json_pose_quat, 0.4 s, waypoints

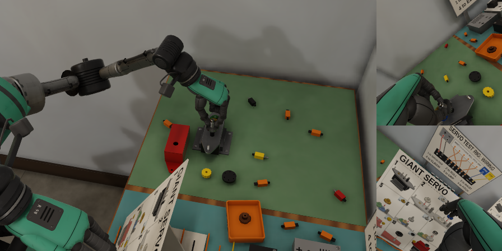R 486 -104 1053, 0 0 -100, 100 0 0, 96, tips 15 -12 123, 21 106 124, 4 106 125, -13 107 122, -28 104 102. L 620 365 896, 5 0 -100, -100 -1 -5, 2, tips 15 -34 124, 16 -57 125, 7 -45 63, -10 -43 56, -22 -42 51. Base. Camera 727 -358 1645, -16 67 -72, 98 22 -1
{"right": {"position": [0.486, -0.104, 1.053], "rotation": [0.000, -0.707, -0.707, 0.000], "gripper": 0.096, "thumb": [0.015, -0.012, 0.123], "index": [0.021, 0.106, 0.124], "middle": [0.004, 0.106, 0.125], "ring": [-0.013, 0.107, 0.122], "little": [-0.028, 0.104, 0.102]}, "left": {"position": [0.620, 0.365, 0.896], "rotation": [0.016, -0.712, 0.702, -0.017], "gripper": 0.002, "thumb": [0.015, -0.034, 0.124], "index": [0.016, -0.057, 0.125], "middle": [0.007, -0.045, 0.063], "ring": [-0.010, -0.043, 0.056], "little": [-0.022, -0.042, 0.051]}, "base": [0.000, 0.000, 0.000]}

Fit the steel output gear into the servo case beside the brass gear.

{"left": {"position": [0.621, 0.365, 0.894], "rotation": [0.016, -0.712, 0.702, -0.016], "gripper": 0.007, "thumb": [0.015, -0.030, 0.124], "index": [0.015, -0.061, 0.125], "ring": [-0.010, -0.041, 0.056]}}
